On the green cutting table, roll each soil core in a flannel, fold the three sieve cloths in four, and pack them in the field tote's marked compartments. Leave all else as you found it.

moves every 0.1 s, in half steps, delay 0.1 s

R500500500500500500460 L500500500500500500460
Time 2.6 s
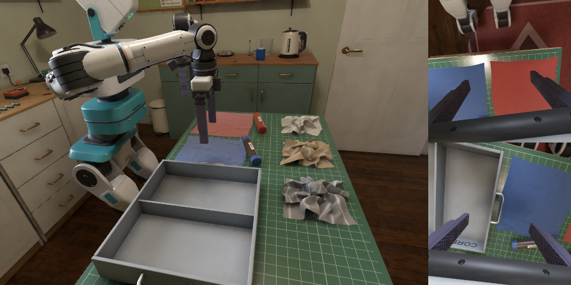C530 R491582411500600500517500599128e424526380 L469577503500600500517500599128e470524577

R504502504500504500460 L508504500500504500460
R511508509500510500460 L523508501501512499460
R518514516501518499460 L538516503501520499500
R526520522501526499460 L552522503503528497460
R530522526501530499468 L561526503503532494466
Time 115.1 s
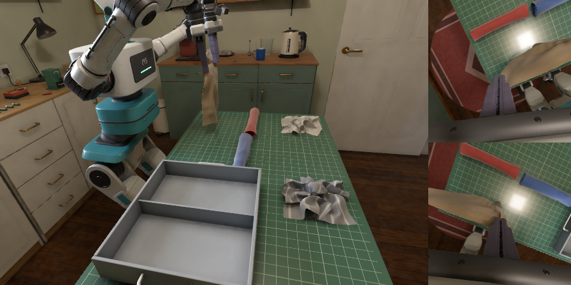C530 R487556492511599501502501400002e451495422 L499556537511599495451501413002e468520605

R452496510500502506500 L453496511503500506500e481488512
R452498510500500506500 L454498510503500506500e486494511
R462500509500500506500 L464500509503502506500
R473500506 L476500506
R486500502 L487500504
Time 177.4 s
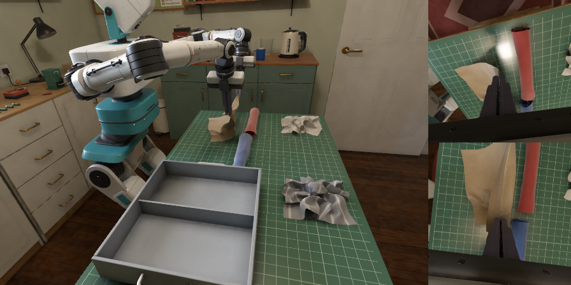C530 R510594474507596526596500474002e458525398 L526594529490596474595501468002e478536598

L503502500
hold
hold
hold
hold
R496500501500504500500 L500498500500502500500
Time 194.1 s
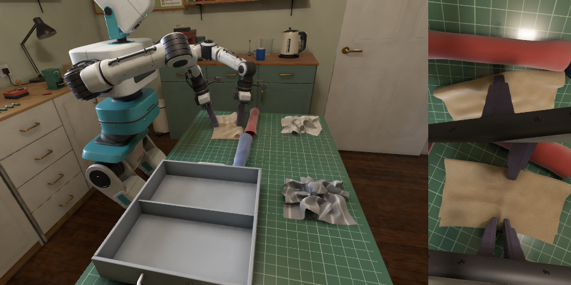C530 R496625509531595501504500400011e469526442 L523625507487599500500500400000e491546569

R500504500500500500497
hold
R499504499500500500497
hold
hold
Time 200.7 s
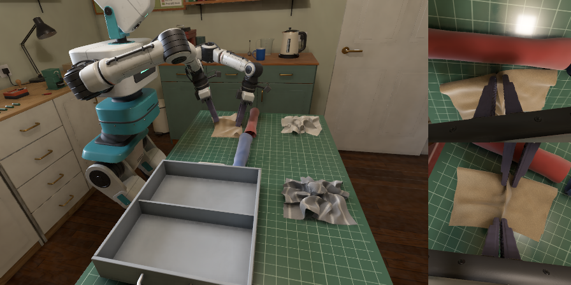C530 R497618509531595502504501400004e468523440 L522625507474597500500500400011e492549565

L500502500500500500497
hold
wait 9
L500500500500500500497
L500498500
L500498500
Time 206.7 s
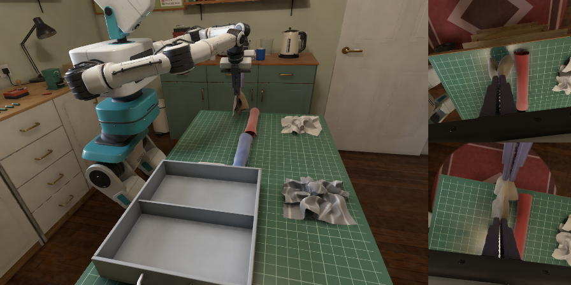C530 R523590520506595531598500480004e470533442 L529590545495597475598500478003e472534606

hold
L500500500500500500500
hold
hold
hold
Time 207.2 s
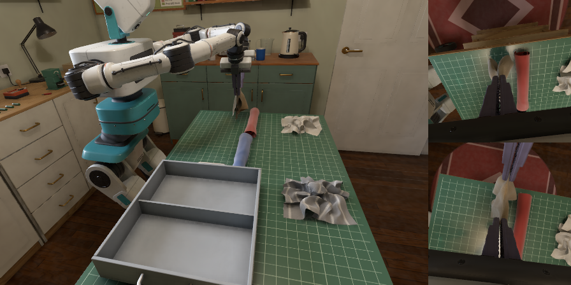C530 R523590520506595530598500480004e470532442 L529590545494597475598500478003e472534605

hold
hold
hold
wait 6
R500500500500498500500
hold
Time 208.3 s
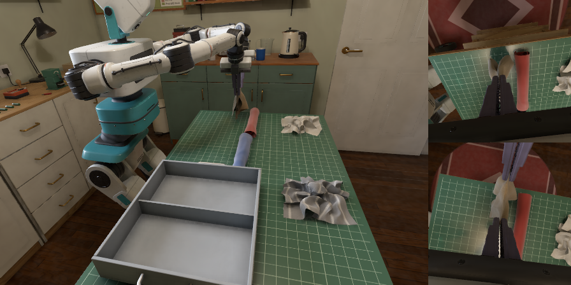C530 R523590520506595530598500480004e470532442 L529590545494597475598500478003e472534605

hold
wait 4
R497506500 L497506500
R496512501 L496514501
R493520501 L494522505
R489526500 L490526507
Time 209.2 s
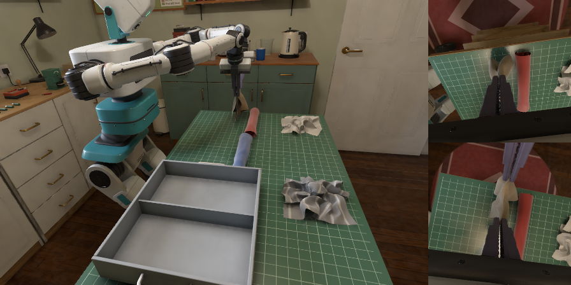C530 R522592521506595530598500481004e470533442 L528592545494597475598500478003e472534606

R479526501 L480524508
R472522505 L473520509
R464518506 L466518510
R462514506 L463516510
R460516507 L461516512
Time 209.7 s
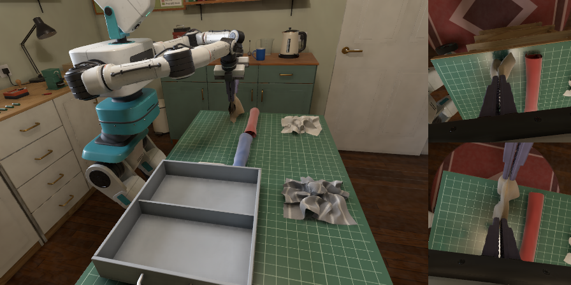C530 R516597522507595531598499481004e471535438 L522598547494597475598500478003e468537611

R462520509 L461520512
R463524507 L463524510e472506523
R463526507 L463526510e471502522
R462530506e500502494 L463528510
R463530507 L463528510
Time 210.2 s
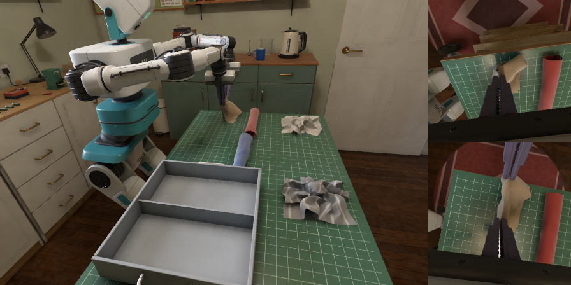C530 R504604524506595531598500481004e471536434 L511605550495597475598500478003e460539617

R466528507 L466530510
R466532507 L467534509
R467534506 L469534508
R467534506 L469532508
R470532506 L470532509
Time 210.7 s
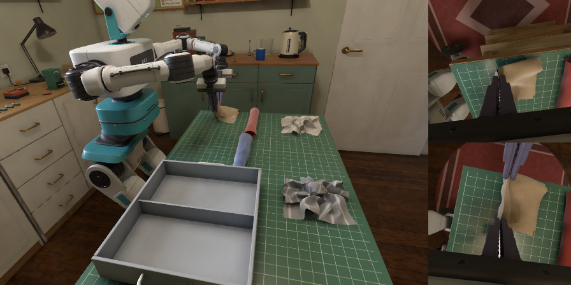C530 R495612526506595530598500481004e471538434 L502612552494597475598500478003e453542622

R470532506 L470532509
R473528506 L474528508
R476524504 L477524508
R480520502 L483518505
R486514502 L487514504
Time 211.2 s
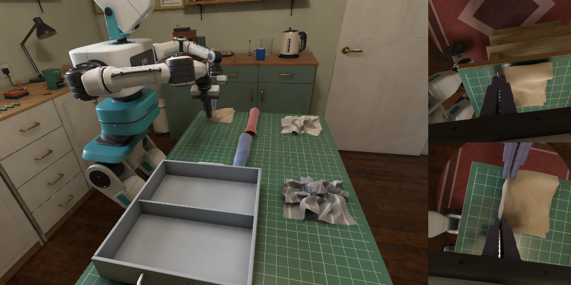C530 R487621528506595531598500481004e471541435 L494621554494597475598500478003e448545625

R493506501 L493508504
R499504499499500501500
hold
L500502500
hold
R500502497500500500526 L500502500500500500526
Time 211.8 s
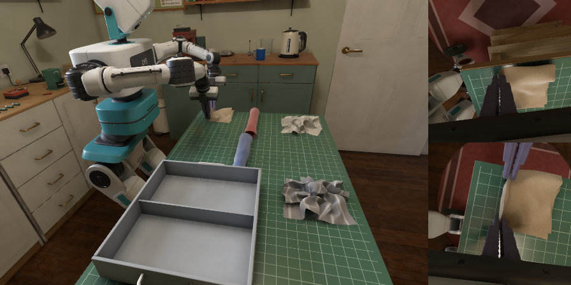C530 R486622528506595531598500481004e471541435 L492622554494597475598500478003e446545626

R494502500 L494504503
R489502502 L487504504
R484502504 L484502504
R483502505 L484502504
R483502505 L481502504
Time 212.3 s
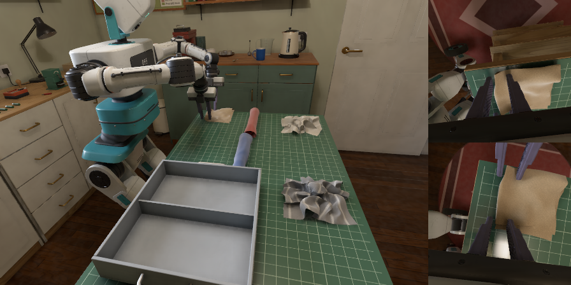C530 R483623529506595531598500481030e471541435 L490623555495597475598500479029e444546627

R481500507 L480502505
R480500505 L480500505
R481500504 L481500504
R481500504 L481500504
R483498505 L481500504
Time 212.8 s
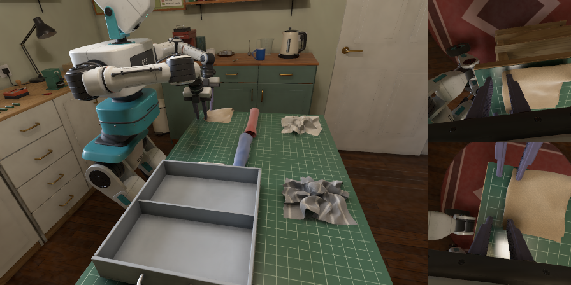C530 R478623530506595531598500481030e471540436 L484623556495597475598500478029e439546628

R486496505 L486496505
R489488502 L489488502
R494472500 L496472501
R501456499 L503456500
R509442497 L509442497
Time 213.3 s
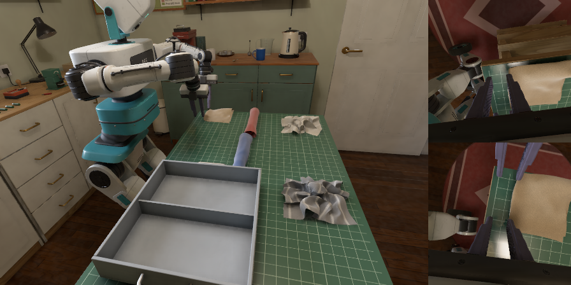C530 R475618531506595531598500481030e471538437 L482618557495597475598500479029e435547630

R511440498 L510440496
R509462497 L507462499
R503488500 L503488500
hold
hold
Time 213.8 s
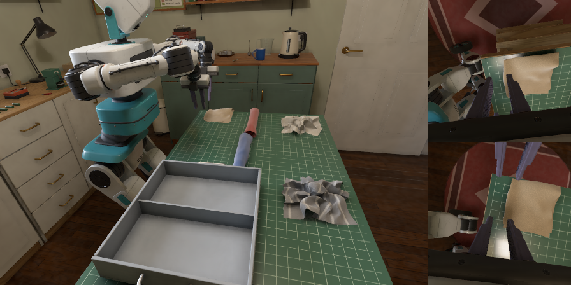C530 R477608530506595531598500481030e470533435 L483608556494597475598500478029e437545629

R517496489501506499495 L520496492500492500495
R538492476503512497500 L544488486497484500500
R561488462506518497500 L567480478497476500500
R576484453507524499495 L586476471494468500500
R582480447509526497500 L594474469493464498495e556480472
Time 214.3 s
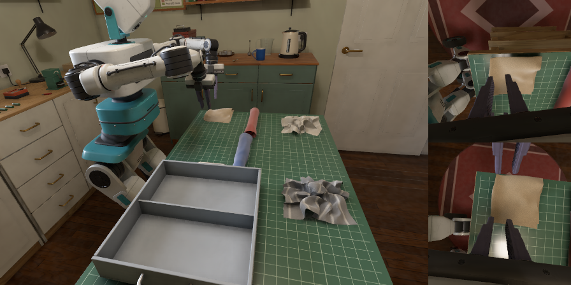C530 R484607525510594532596499472025e470533429 L492606554497596473599500490024e443544627

R581480449507526496495 L594472472496464498500e556478469
R582482447507526496500 L594472472496464498495e550478469
R585484447507526496495e491498462 L594476469494464497500e549484465
R585488450507526496500 L594482469494464497495e551490463
R585494453509526495497 L590492467494466497500e548488460
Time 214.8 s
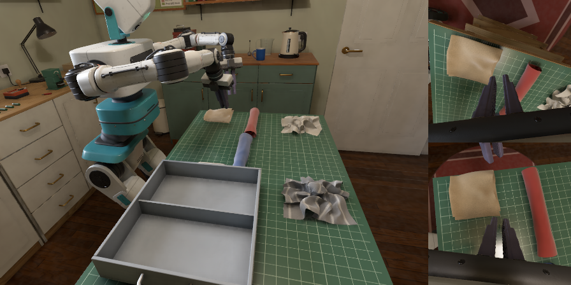C530 R510601510522591536585500447011e468533417 L521598544509594468596500527009e459539618

R586504454507526493500 L587502467494466497497
R589508457506526492497 L584506467496466496500
R587510462506526492500 L582510467495468494497
R587512462506526492500 L580516468495468494500
R586514460506526492500 L582518467496468496500
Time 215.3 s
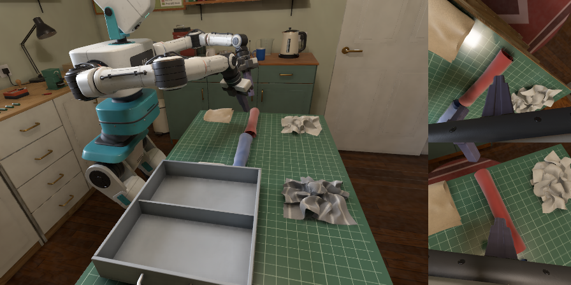C530 R532602499535587535571500430000e467536413 L543599536520593468584500554000e472537606

R586516460506526492500 L580518466497470494500
R585518464506526492500 L577518468497470494500e537498443
R579520470506524495500 L572520471496472496500
R564524478503514494500 L556520475497484497500
R550526486 L539522480
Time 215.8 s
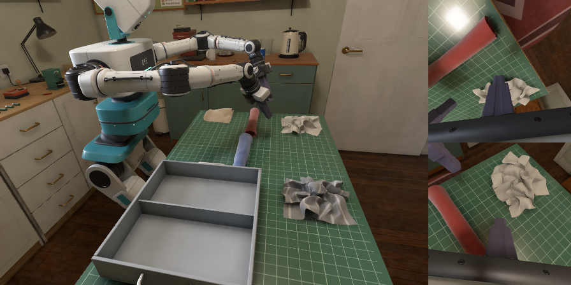C530 R555607489548583530552501415000e469542417 L564603527531591472566501575000e483538591

R543526493 L533520483
R540528496 L530520483
R531524498500500500500 L524518485
R523516498 L517512489
R511508498 L507506496
